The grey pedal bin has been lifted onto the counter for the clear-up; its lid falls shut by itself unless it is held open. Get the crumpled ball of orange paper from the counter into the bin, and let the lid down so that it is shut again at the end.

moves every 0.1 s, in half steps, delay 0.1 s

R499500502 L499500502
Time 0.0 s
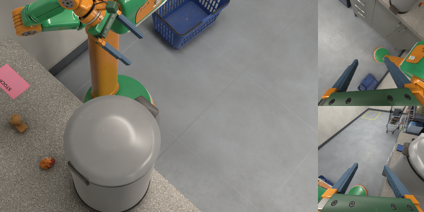C564 R510779423572566480465510407080e432777440 L590781486490596474401489498080e574752537

R490506493502504501500
R477516477503512502500
R459528461506520505500
R445540450510528507500
R436546446513532510500
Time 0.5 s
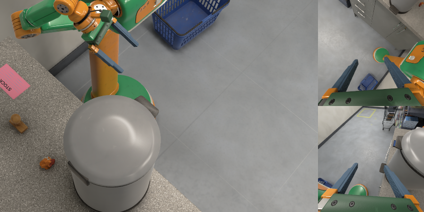C564 R503785415567569474453513413080e431782440 L590781486489596474401488498080e574752537

R430552447511534511500
R428556450513536513500 L499500504
R427558454512536514500
R426560458512534514500
R425564460513534515500
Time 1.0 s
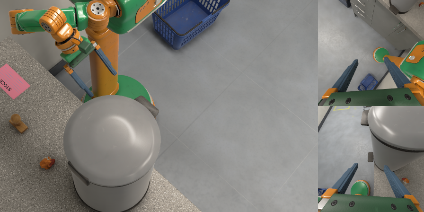C564 R487798402553578466430517430080e428786446 L590781486489596474401488498080e574752537

R426566461513534515500
R428568463513534515500
R430570464512534517500
R430574467512534517500
R433574466511534516500
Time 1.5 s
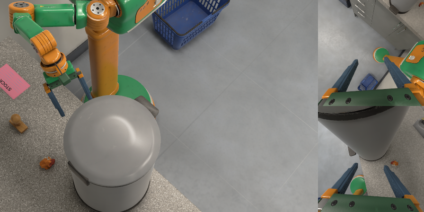C564 R467818390530588464410514459080e426787452 L590781486489596474401488498080e574752537

R435576463508534516500
R439578461508534516500
R445580460506534515500
R452578458505534514500
R457574457503534512500
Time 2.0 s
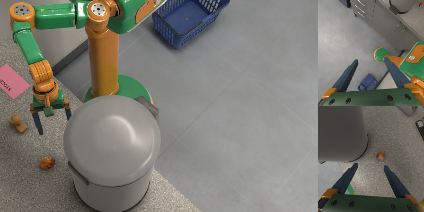C564 R453837380511593466401506486080e427787449 L590781486490596474401488498080e574752537

R467560464501528511500
R478542473500520507500
R488524486499512504500
R495508496
hold
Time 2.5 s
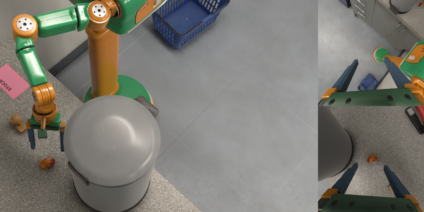C564 R447850372498594467400500505080e430787440 L590781486490596474401488497080e574752537

R499498502497500500500
hold
hold
R496504492
R491512476500500500493
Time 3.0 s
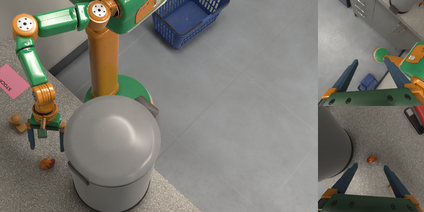C564 R447850372498594466400500505080e430787440 L590781486490596474401489497080e574752537

R490532470
R493556477499500502496e512520471
R497562488
R499552494497500500497
R498540499
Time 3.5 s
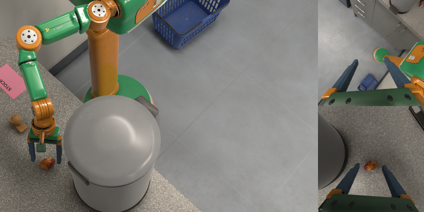C564 R445863365498594466400500505066e433791433 L590781486490596474401488498080e574752537

R500530500
R499520502
hold
hold
hold
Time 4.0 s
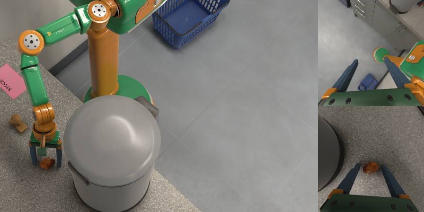C564 R445868364498594465400500505066e434792431 L590781486490596474401489497080e574752537

hold
hold
R502498504
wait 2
R500498503500500500470
hold
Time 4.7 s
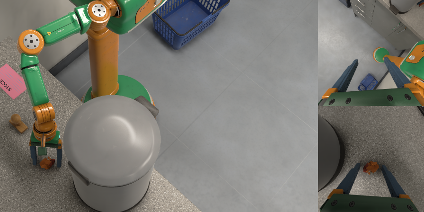C564 R445868365498594465400500505065e434792431 L590781486490596474401489497080e574752537

hold
hold
hold
hold
hold
hold
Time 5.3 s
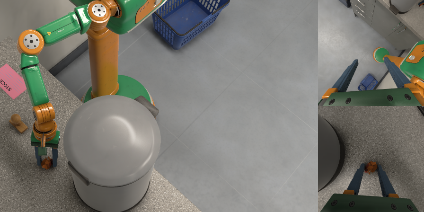C564 R446868365498594465400500505038e434792431 L590781486490596474401489497080e574752537

R501476506
R503450510
R508426519501496496500
R514410528500494493500e482488537
R522402537499490489500e481492541
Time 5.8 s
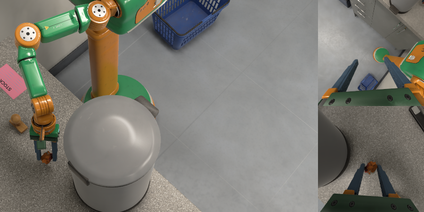C564 R447853368501594465400502503038e431789437 L590781486490596474401489497080e574752537

R530404543497486485500e483494542
R538408546495484481500
R544414551491480478500
R551422554489478474500
R557428554488476473500
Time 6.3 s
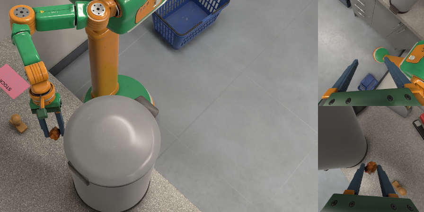C564 R455831379519590461402516489038e427788448 L590781486490596474401489497080e574752537

R560436551486476472500
R561444549485474473500e495528529
R565450547487474475500e494538521
R569454548485472476500e500548503
R574456544484470478500
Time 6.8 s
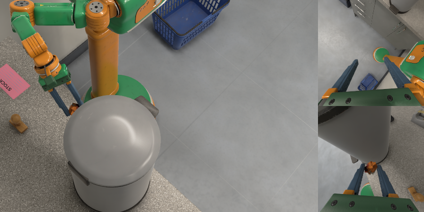C564 R473814393550576458414535462038e425797458 L590781486490596474401489497080e574752537

R580460541485468481500
R588464537487468485500
R596468533486466489500
R603472523485464496500
R609474513483466502500
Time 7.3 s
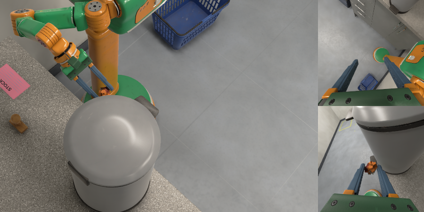C564 R496806402568565466433535435038e426798451 L590781486490596474401489497080e574752537

R608478500480470507500
R606480490475474506500
R599478483471478505500
R590476481468484503500
R576476483464488500500
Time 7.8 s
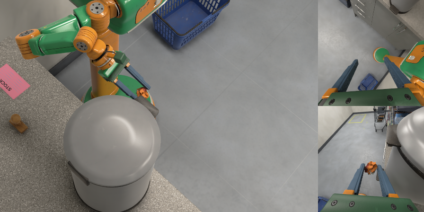C564 R520801399570563467446516417038e435791431 L590781486490596474401489497080e574752537

R562480485465490496500
R544482488472494497500
R528488493481496498500
R514494498490498497500
R504498501
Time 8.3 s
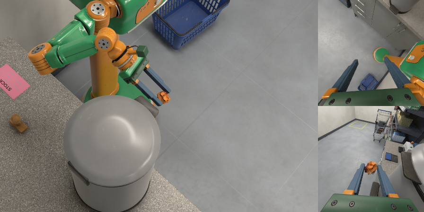C564 R533797396573553457452496412038e445791419 L590781486490596474401489497080e574752537

hold
R499498502
R498500499
R493504482
R487508465
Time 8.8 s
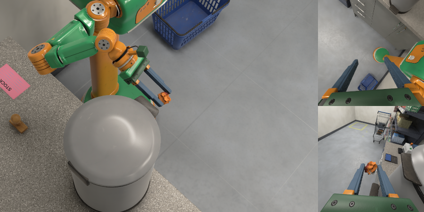C564 R533797395574553457452496412038e445791419 L590781486490596474401488498080e574752537

R491498463
R499482469
R505460481501506496500
R504446491502514491500
R504440488502522491500e547490471
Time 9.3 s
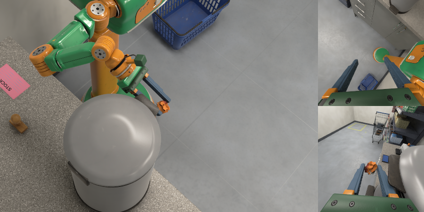C564 R532792387574552456450498414037e446791418 L590781486490596474401489498080e574752537

R501444483503530492500
R495454481504536495500
R490466480503538500500
R489474479502538501500
R487480480502538501500
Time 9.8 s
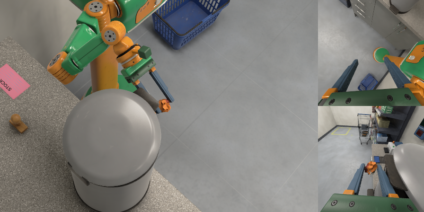C564 R531781381560551438427503432038e460788411 L590781486490596474401489497080e574752538

R485482483502538501500
R482486484502538501500e541472496
R482490484503536502500e532468502
R481490485503536502500e529466505
R480492487503536502500e521462509
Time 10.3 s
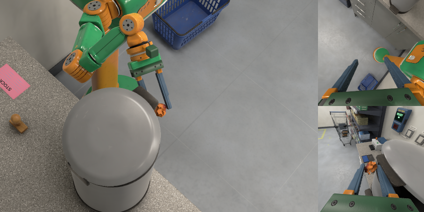C564 R528777376535554423408503460037e471781409 L590781486490596474401489497080e574752538

R480494487503536502500e513458513
R479496489504536501500e512454517
R479496491504536501500e513454520
R478498493506534502500e516456522
R476498495506534502500e519460522
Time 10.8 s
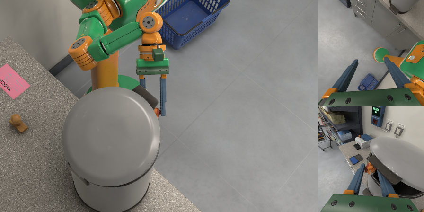C564 R522776372504558418400502497037e476768414 L590781486490596474401489497080e574752538

R476500495506536502500e524464521
R475500496504536501500e527468521
R477500497504534501500e527472521
R480500500506532499500e530476520
R480502503506530499500e531482519
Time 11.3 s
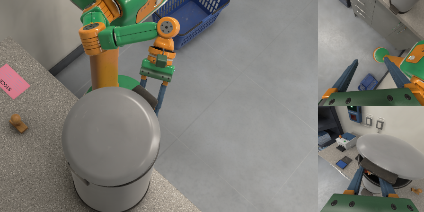C564 R517776370479561424404501527038e481760419 L591781486490596474401488498080e574752538

R480502503506528499500e531486516
R484500501504522501500e527490513
R489500501503514500500e521494509
R493500502500508500500
R496500502500502500500
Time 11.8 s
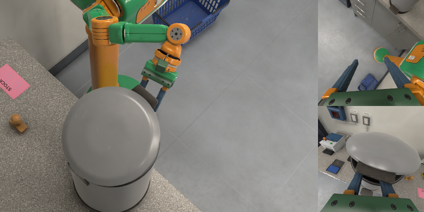C564 R514776370465564432411500546038e488757423 L591781486490596474401488497080e574752538

hold
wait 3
R494502501
R493502500
hold
hold
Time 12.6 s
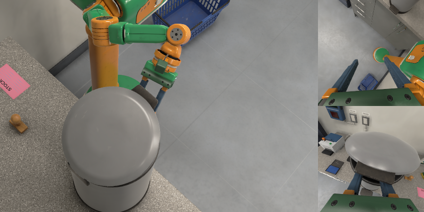C564 R513776370464564432411500546038e488757423 L591781486489596474401488498080e574752538

R501500498
R505502496500500500511
R506502495
R505500496500500500508
hold
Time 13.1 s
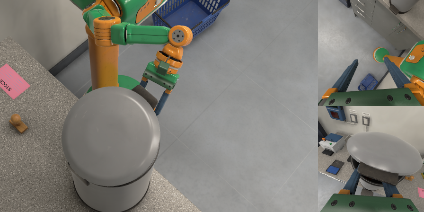C564 R515777369464564432411500546055e490757423 L591781486490596474401488498080e574752538

R499500502
hold
hold
hold
hold
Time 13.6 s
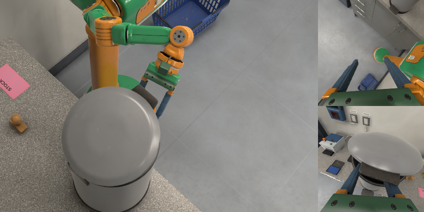C564 R515777369464564432411500546055e490757423 L591781486489596474401488497080e574752538

hold
hold
hold
R508496509500492497500
R519494515500484497500
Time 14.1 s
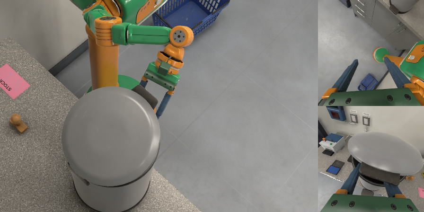C564 R515777369465564432411500546055e490757423 L591781486489596474401488497080e574752538

R531494522497474498500e485490506
R541498529491470498500e482488507
R546510538486476499500e490488510
R546524542486484499500e506490512
R533530533489494501500
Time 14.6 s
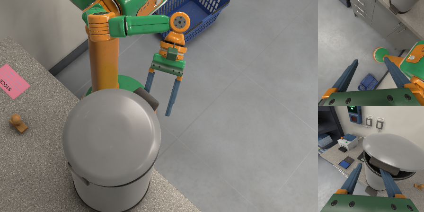C564 R525777376481558421403504526055e486755424 L590781486490596474401488498080e574752538

R519526522492502501500
R509520512494506501500
R502514507496504502500
R498510506499504502500
R498506506
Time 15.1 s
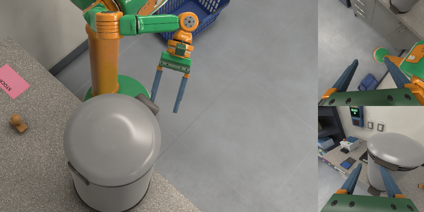C564 R530783380479551417404504527055e491755426 L591781486489596474401488497080e574752538

R498506506500502500500
R498506506497502500500
R499506504
R499506504499502502500e510496507
R499506504e510494510
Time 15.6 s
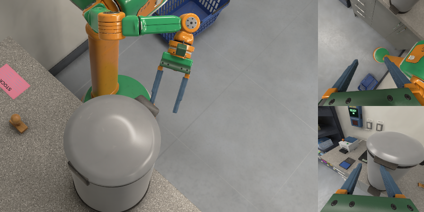C564 R530785381477551417404504529055e492755426 L591781486490596474401488498080e574752538

R498506503499502502500e508496509
R498508503
R498508503
R497506500
hold
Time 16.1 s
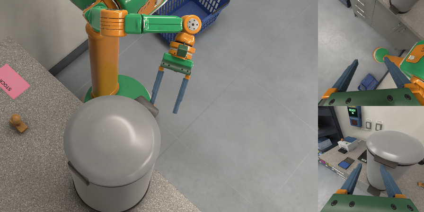C564 R530787382476550417405503530055e493754427 L591781486489596474401488498080e574752538

hold
hold
R511502519
R526504538498500499516
R540504553e544490534
R543500558501500498523e550490543
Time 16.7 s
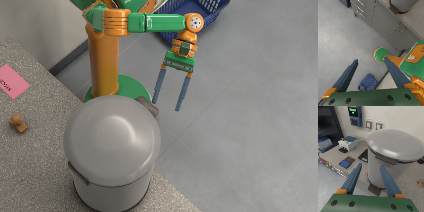C564 R533787385476549417405504530057e496754429 L590781486490596474401489497080e574752538

R537498551e542496537
R526500535
R511500516
R500500503
hold
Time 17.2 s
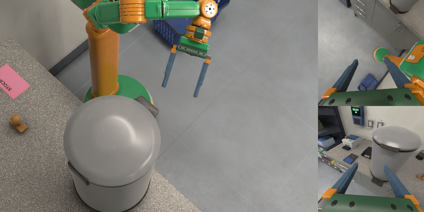C564 R541787396476550417405504530080e505753437 L591781487489596474401488497080e574752538

R496500499500500500500
R496500502
hold
hold
hold
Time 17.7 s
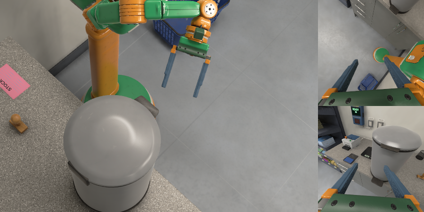C564 R541787396476550417405504530080e505753437 L591781486489596474401488498080e574752538

hold
hold
hold
hold
hold
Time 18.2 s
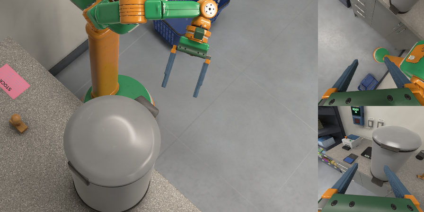C564 R541787396476550417405504530080e505753437 L591781486489596474401488498080e574752538

hold
hold
hold
hold
hold
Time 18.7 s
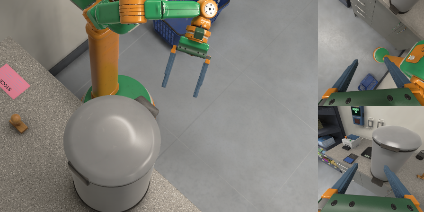C564 R541787396476550417405504530080e505753437 L591781486489596474401488498080e574752538

done
